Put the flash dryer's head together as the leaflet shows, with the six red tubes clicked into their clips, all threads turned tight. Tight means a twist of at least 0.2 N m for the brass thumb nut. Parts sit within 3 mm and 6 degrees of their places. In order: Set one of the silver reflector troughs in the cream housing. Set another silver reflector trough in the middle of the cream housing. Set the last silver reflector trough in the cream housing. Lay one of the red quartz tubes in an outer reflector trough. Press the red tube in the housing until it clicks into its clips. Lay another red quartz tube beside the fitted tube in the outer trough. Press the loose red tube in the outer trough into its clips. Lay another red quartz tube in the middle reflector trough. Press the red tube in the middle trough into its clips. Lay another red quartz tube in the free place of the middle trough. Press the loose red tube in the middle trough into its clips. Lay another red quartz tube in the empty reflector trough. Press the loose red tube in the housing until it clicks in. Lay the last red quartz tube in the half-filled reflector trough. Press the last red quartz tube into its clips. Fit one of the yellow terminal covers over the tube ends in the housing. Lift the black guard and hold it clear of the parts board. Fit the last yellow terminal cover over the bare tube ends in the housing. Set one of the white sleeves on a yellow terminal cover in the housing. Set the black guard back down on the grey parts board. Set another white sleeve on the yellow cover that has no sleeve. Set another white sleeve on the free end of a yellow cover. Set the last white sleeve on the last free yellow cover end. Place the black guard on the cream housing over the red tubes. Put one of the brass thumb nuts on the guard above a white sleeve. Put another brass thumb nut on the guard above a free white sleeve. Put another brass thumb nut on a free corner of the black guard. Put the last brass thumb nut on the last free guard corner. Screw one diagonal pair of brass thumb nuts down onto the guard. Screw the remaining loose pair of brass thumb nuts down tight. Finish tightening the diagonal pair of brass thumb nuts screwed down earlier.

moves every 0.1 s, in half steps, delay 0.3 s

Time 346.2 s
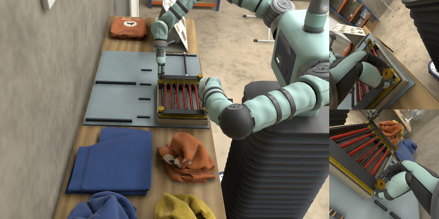C542 R504713554499600500504500400025t512519604i520556605m505556605e556622592 L549713494501600499504499400022t513478605i520444606m506443605e552645402

R504498501500546500500t501514497i499495499m500495498e521494536 L501498499499546501500t501487496i498509497m499507497
R503496500499580501500t501513496 L501498499499580501500t501484495i498510497m499509497e481450520
R503496497499596501500t502513496i499494498m500494497 L499498499499594501500i498510497
R504496496499602501500m500493497 L497496500500598500500
R503496494499604501500t503514496i499492498m499491497 L497496500501604499500
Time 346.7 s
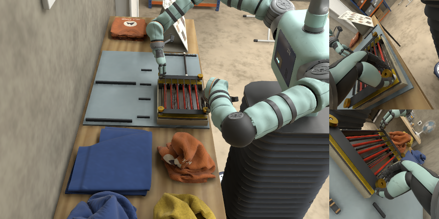C542 R504714554499600501509501400019t512523604i520555605m505555605e554627590 L549714494501600499508499400017t514475604i520446606m505444605e553649400

R501494493497608500500i499493498 L499496499503608497500t499485495
R501494493497612500500 L500496500503612497500
R501494496499612501500t504515496i500495499m500494498e480460448 L500496500503612500500t498487496i499509497m500506498
R500494497500612503500t502507499i500498500m500498499e480490462 L501494501503612500500t499494498i500504499m500503499
R501496499501610501500t500501500i500501500m500501500e482518484 L501494501500608500500t501500500i500499500m500499500
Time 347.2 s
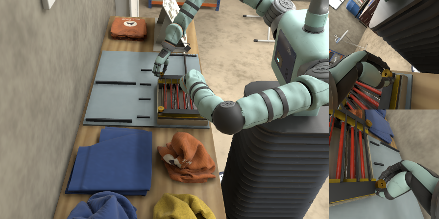C542 R504714553500600500424500436018t511522604i519553605m505553605e561615596 L549714493501600499424500435017t515475604i520447606m505445605e549650412

R504496498501546499500t501500500i500502500m500502500e499528516 L501496501500546500500t500501500
R506496497501458499500t501500500i500503500m500502500 L501496501500458500500t500501500i499498500m500498500
R506496497501406499500t501499500i500503500m500502500 L503496500500406500500t499502500i499498500m500498500
R506496497501392499500m500502500 L503496497501392501500t500502500i500497500m500497500e515504410
R504496498500390500500t500499499 L501496496501392501500t500502500m500498500
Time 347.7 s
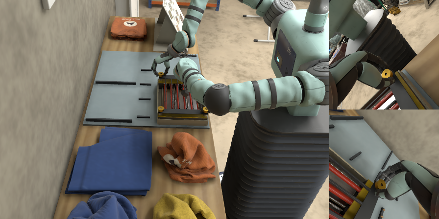C542 R503714553500600500400500498021t510520604i520554605m504554605e558614591 L549714494500600500400500498020t515477604i520445606m505444605e545650431

R503496500500390500500 L501496499501390499500
R504494501500394500500e480530489 L500498500501394499500t499501500i500498500
R504496501499400499500e486556503 L501498499501400501500
R504498504500404497500t502500501i500497501m501496501e480566495 L504496498500406500500t498495500i500507499m501505500
R503498506501408499500t501499501 L507496501501410499500e520530470
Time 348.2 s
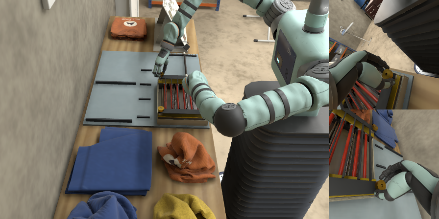C542 R503713553499600501448500414025t511519604i520557605m504556605e559614593 L549714494500600499449499414026t515480604i520442606m505441605e549650409

R501498501501416499500i500496500m501495500 L503498500503416500500m500505500e531586469
R503498497501448499500t501503500i500498499m500498499 L497496497503444503500t500501500i500505500m500499500
R504496498501490499500t501509499i500496499m500496498 L497496497500486503500t501497499i499501500m500503499
R504498501500540500500t501514497i499494498m500495497e520494532 L500500500499538501500t501490497i499505498m500506497
R504498501500580500500t501515496i499493498m500493497 L500500500497580500500t501485496i498508497m499509497e481452518
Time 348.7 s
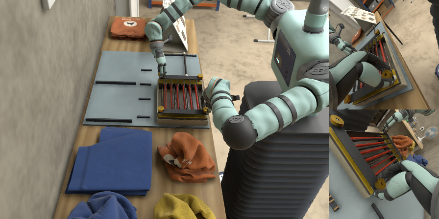C542 R503713554499600500529500404025t512517605i520555606m505554606e553627588 L549713494501600500528500404020t512477605i521446605m506443606e554652400

R503496500499598501500t502513496 L499498499499596501500t501485496i498509497m499509497
R504494498499604501500t503514496i499491498m499491497 L499498499501602501500
R504494496499608501500 L499498499501608499500
R503496494497610500500t504514496m499490496 L500496500501610499500t499486495
R503496494497612500500 L500496500501612499500
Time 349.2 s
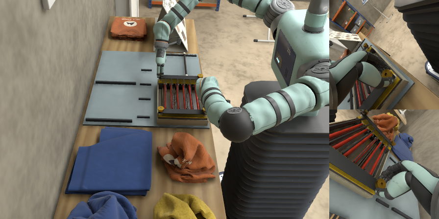C542 R504714554499600501474501403018t511523604i520554605m506553605e558623595 L549714493500600499475499403017t514475604i520446605m505445605e552648402

R501494496500614500500t504514496i499494498m500493497e478456444 L501496501501612499500t499487496i499508498m500506498
R503494497501614501500t502507499i500498499m500497499e477484454 L501496501501612499500t499494499i500504499m500503499
R504494498501610501500t500501500i500501500m500501500e481518479 L501496501501610499500t500499500i500499500m500499500
R507496498501546499500t501500500i500502500m500502500e499528516 L501496501500546500500t500501500
R507496498501456499500t501500500i500503500m500502500 L503496500500458500500t500501500i500498500m500498500
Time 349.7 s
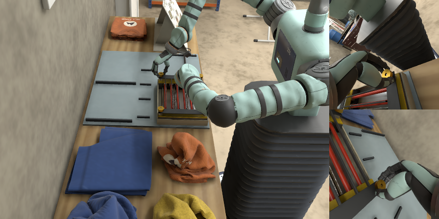C542 R503714553499600500402499483018t510521604i520551605m505551605e558611589 L549714494500600500402500482018t514476604i520446605m505445605e546651426

R506496497500406500500t501498500i500503500m500502500 L504498498500408500500t499502500i500498500m500498500
R506494497500392500500t500497500i500503500m500503500 L503496497500394500500t500502500i500497500m500497500e517504412
R504496498500390500500 L501496499501390501500m500498500
R504496501500390500500 L501498499501390501500
R504496501500392500500t501500500i500503500m500502500e478530485 L500500497501392499500t500501500
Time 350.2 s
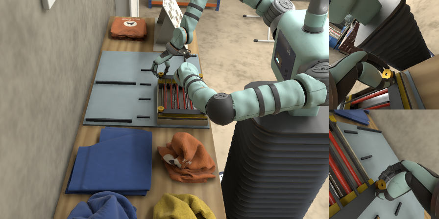C542 R503714553499600501408500460024t510519604i520555605m505555605e560614595 L549714494500600499408500460023t514479605i520443606m505442605e546652423

R503496500501398499500t502502500m500502500e483550495 L500498497501398499500t499501500
R504498501500402497500t502506500i500495500m501495500e480564492 L503496500500402500500t498495500i500506500m501505500
R504496504501406499500t501501500i500496500m501495500e472562474 L506494503501406501500e519524474
R504498501501418499500i500495500m500495500 L504496501503418500500t499495500i500506500m501505500
R504498498501454499500t501501500i500499500m500499500 L499496499503450500500t500499499i500502499m500501499
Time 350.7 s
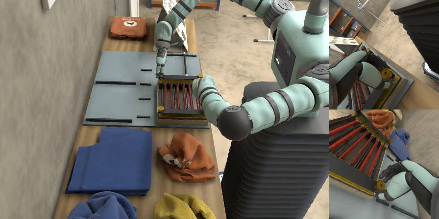C542 R503713553499600500485500401028t512518604i520559605m505558605e558619593 L549714493501600499484499401026t514480605i520441606m505441605e551647404

R504496498501494499500t501506499i499497499m500497499 L499498499501492501500t502492498i499504499m499504498
R504498501500542500500t501512498i499495499m500495498 L501500499499542501500t502487496i498507498m499508497e492474506
R504498501500578500500t502516496i499492498m500493497 L501498499499578501500t502484495i498509497m499509496
R504496498500596500500 L499498499499592501500t501486496m500509497
R504496498499600501500t503515496i499491498m499491497 L497498500500598500500i499510497
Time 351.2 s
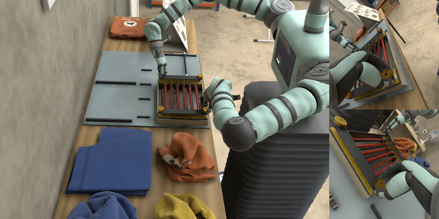C542 R504714554499600501519501402019t512522604i520554605m505553605e554627590 L549714493501600500518500402018t514475604i520445606m505444605e554650400

R504496496499604501500 L500496500501602499500
R503496494497608500500 L500496500504608498500t498486495
R503496494497612500500 L500496500503612500500
R501496496499612501500i499494498m500494497e481462453 L500496500501610499500i499508497
R503496497501612501500t503508498i499498499m500497499e482490467 L501496501500610500500t499493498i499504499m500503499
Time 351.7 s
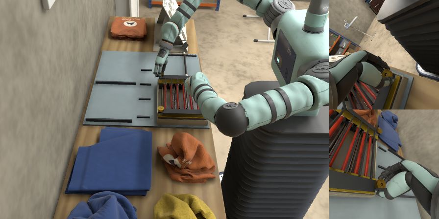C542 R503714554499600501440500420017t511523604i520553605m505552605e561618597 L549714494500600499440499420017t515475604i520446605m505445605e550648408

R503496497500612500500t501501500i500501500m500501500e481522482 L503496500500610500500t501500500i500499500m500499500
R506496497501584499500t501500500i500502500m500502500e486524492 L501496501500584500500t501500500
R507496498501538499500t501500500i500503500m500502500 L501496501500540500500t500501500i500498500m500498500
Rt502499500i500503500m500502500 Lt499502500i500498500m500498500
Rt501497500i500504500m500503500 L503496497t499503500i500497500m500497500
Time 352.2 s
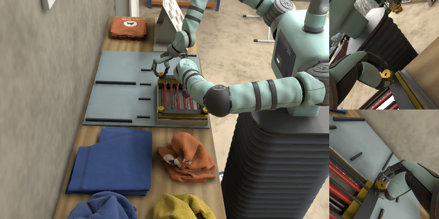C542 R503713553499600500400499509020t509520604i520553605m505553605e558613590 L549714494501600500400501508019t516477604i520446605m505444605e545650430

Rt501497500m500503500 Lt499503500m500498500
Rt500499500 Lt499501500
R503498500500490500500t501501500i500503500m500502500e503506508 L501498499500490500500t498501500i500499500
R503498497500450500500i500502500e523524549 L501498499500450500500
R503498497500412500500t502501500 L501498499500408500500
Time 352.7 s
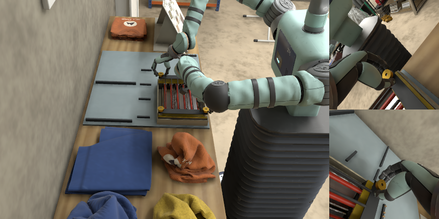C542 R504713553500600501402500517027t510518604i520557605m505557605e557614589 L549714494501600500402501518026t515480604i521442606m505441605e545649434

R503496500500394500500m501501500 L503496500500392500500t499500500
R504496498500390500500 L503496497500390500500i499500500
R503492497499388501500 L501498496500390500500e521492413
R501492499500390500500e473504464 L501498496501390501500
R503494500501396499500e478536482 L500498497501396501500
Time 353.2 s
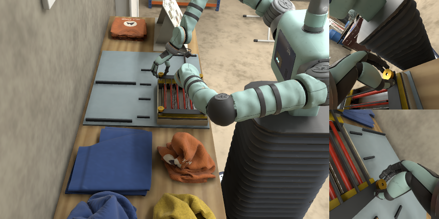C542 R504714553500600501411500453028t512519604i520559605m505559605e562616597 L549714494500600499412500453027t513480604i521441606m505441605e546651421

R506498503501402499500i500498500m500498500e480552492 L501496499501402501500t500499500i500503500m500502500
R504498504501406499500i500495500m500494500e478566491 L506496500501408499500t500495500i500506500m500505500e514498467
R503498503501408499500e472568477 L509496503503410497500i500501500e527568465
R501498501501428499500i500495500m500494500 L501498501503424500500t499496500m500502500e526582475
R501496499501464499500m500499499 L497496497503460503500t500499499i500503499
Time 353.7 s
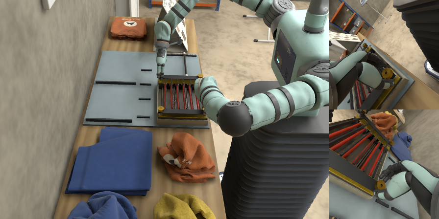C542 R504713553499600500490500400028t513518604i520558605m506558605e557619592 L549714493500600499489499401025t513480604i520442606m505442605e551643404

R504498498501510499500t500505499i499498499m500497498 L501498499500508503500t501492498i500507498m500504498
R504498501500558500500t501510498i499496499m500495498 L504498498499558501500t501489497i499509498m500506498
R504496501499588501500t501514497i499495498m499493498 L503498500499588499500t501488497i499510498m500507498e480452522
R504496501499600501500t502513497i499493498m499493498 L500496500500598500500t501488496m500508497
R504496498499606501500t502513497m499492497 L500496500503604500500t502487496i498510497
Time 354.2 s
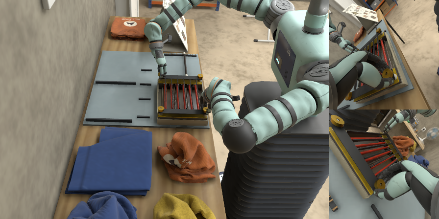C542 R504714553500600501521501402021t512520604i520554605m506554605e553628588 L549714493500600500520500402019t513476604i520444605m505444605e555654399

R501496496499610501500t503512497i499492498 L501496499501608499500
R501494496497610500500 L503496500501610499500
R501494496497610500500i499494498 L503496500503610500500
R501494496500612500500t502510498i499496499m500496498e480476457 L503496497501610501500t500490497i499507498m500504498
R503494497501612501500t501503500i500499500m500499500e482504475 L503496497500610503500t499497500i500502500m500501500
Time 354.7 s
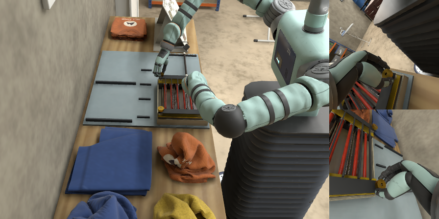C542 R503714553499600500431500427018t511522604i520553605m505553605e561617596 L549714494501600499431500427018t514476604i520445606m505446605e550651409

R504496498503590500500t500501500i500502500m500501500e487532499 L503496497499590501500t499500500i500499500m500499500
R507498498501510499500t501500500i500502500m500502500e513546545 L503496497499508501500t500501500i500498500m500498500
R506498497501432499500t501499500i500503500m500502500 L503496497499428501500t500501500i500498500m500498500
R506496497501396501500t501498500i500503500m500502500 L503496497500396500500t500502500i500498500m500497500
R504494496500390500500t500498500m500502500 L501498496500390500500e518500413
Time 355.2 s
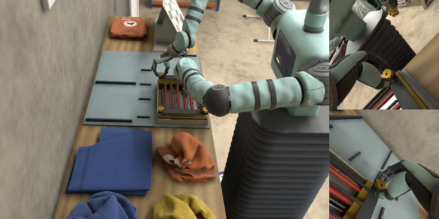C542 R503714553500600500400500505021t510520604i520554605m505554605e558614591 L549714494501600500400501506021t514477604i520444606m505445605e545651431

R503494497500390500500 L501498496500388500500
R503494500500390500500i500501500e473504464 L500498497500388500500i500499500
R504496501500392500500i500501500m500501500e475538482 L501498499500392500500
R504498504500398497500t501502500i500499500m501498500e480556492 L503498500501398501500t499497500i499504500m501502500e513468457
R502498504501404499500t501502500i500496500m501495500e477568490 L506496500503404500500t499495500i499507499m501505500e516498465
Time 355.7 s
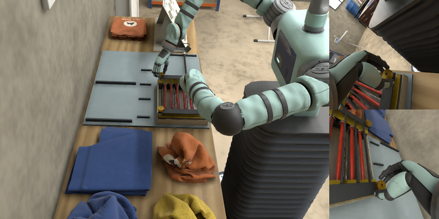C542 R503713553498600500438499421026t511518605i520557605m505557605e560613593 L549714494500600499438499421025t513480604i521441606m505441605e549651412

R503500503501408499500e474566475 L507496501503408500500i500502499e523550469
R504498501501430499500i500496500m500495500 L501494499503428500500t500498500m500499500
R504496498501468499500t501504500i499499500m500498499 L499494499503464500500t502494498i500504499m500502498
R503496500501516499500t501509498i499498499m500496498 L503498500500514500500t503488497i499508499m499505498
R504498501500562500500t501514496i499495498m500494497 L506500503499562501500t502490497
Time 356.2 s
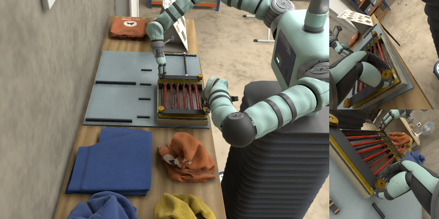C542 R504714554499600500524500403023t512519605i520555605m505555606e554626589 L549714494501600499523499403021t511477605i520444605m506444606e554650400

R504496501499590501500t502516496i499493498m499492497 L504498501500590500500e480454525
R504496498499600501500 L500498500500598500500t502489497i499509498m500505499
R503496497500602500500t502515496i499493498m499490496 L501498499503600500500t503487496m500505498
R503496497500606500500m500491496 L504496498503606500500t502485495i498510497
R503494494499610501500 L504496498501610499500
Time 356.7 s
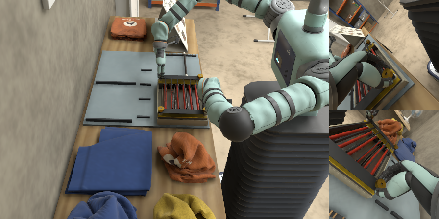C542 R504714554499600500484500401018t512523604i520554605m505554605e557624594 L549714494501600499484499401018t512476604i520445606m505446605e552647402

R503494494499610501500 L504496498500610500500
R501494496499610501500t502511497i499496499m500494498e480476457 L504496498501610501500t501489497i499507498m500503499
R501494499501612501500t501504500i500499500m500498500e482510478 L504496498500610500500t500497500i500502500m500501500
R504496498503590500500t501500500i500502500m500501500e489534503 L503496497500588500500t500501500i500499500m500499500
R508498497501510499500t501500500i500503500m500502500e513544545 L503498497499510501500i500498500m500498500
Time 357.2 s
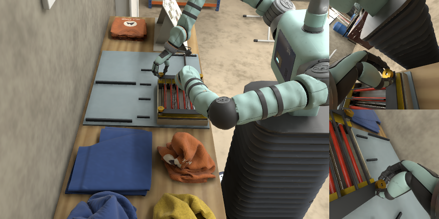C542 R503714553499600500408499461018t510522604i520552604m505553605e560612592 L549714494501600500408501461017t513476604i520445606m505446604e547652418

R506496497501432499500t501499500i500503500m500502500e532530557 L503498497497430503500t500501500i500498500m500497500
R504496498500396500500t501498499i500503500m500502499 L503498497499396501500t500502500i500497500m500497500
R503494497500388500500 L501496496500390500500m500498500e518500410
R503496497500388500500t500498500e471474449 L501498496500388500500
R501494499500390500500t501500500i500501500m500502500e470502459 L501498496500388500500i500498500
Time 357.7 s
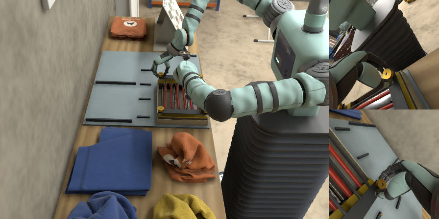C542 R504714554500600501404500473023t511520605i520555605m505556606e561618597 L549714494500600500404500472023t512479605i520443606m505444605e546651426

R504496501501394499500i500501500e478534482 L500498497501392501500i500499500
R504496504501398499500t501500500i500500501m500498500e480556492 L501496501501396501500t500497500i500505500m501501501e511462461
R504498504501402499500i500497500m500496500e477566490 L507494501501404499500t500495500i500507499m501499500e516502465
R503500503501406499500i500496500m500496500e472566474 L507494501503410500500i500508499e529568466
R501498501501432499500i500495500m500496500 L503496500504428501500t501500500i500502499m500501500
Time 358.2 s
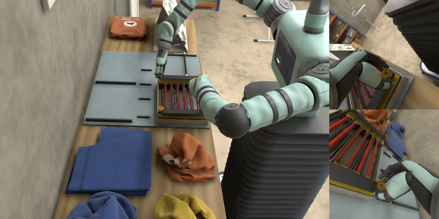C542 R504713553499600500483500402027t513518604i520558605m505558605e557619591 L548714493500600498483498401025t512479604i520441606m505442605e551644404

R504496498501470499500i500498500m500501500 L501494499504464501500t502493498i499503499m500504499
R504496498500516500500t500504500m500499500 L503496500500514500500t503487496i499506498m500507498
R503496500500562500500t501510499i499497499m500497499 L503500500497562500500t502491498i499505499m500504499e485460510
R504498501500590500500t501516496i499494498m500492497 L501498501500590500500t501490497i499507498m500504499
R503496500499600501500t501515496i499493498 L500496500500600500500t501489497i499508498m500505499
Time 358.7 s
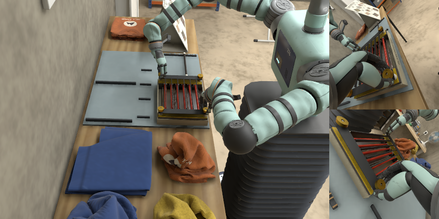C542 R504714553499600501530501404024t513518604i520554605m505555605e553628587 L549714493501600500529500404020t512476604i520444605m505443605e555655399

R503496497499604501500t502514496i499491497m500490496 L500496500503604500500t501486496i499508498
R501496496499608501500i499492498 L503496500503608500500t501485495i498509497m500506498
R501496496499610501500m500491497 L503496500501610499500
R501494496499610501500 L503496500500612500500
R501494499499610501500t502510498i499497499m500495498e483482465 L503496500500612500500t500490498i499505499m500503499
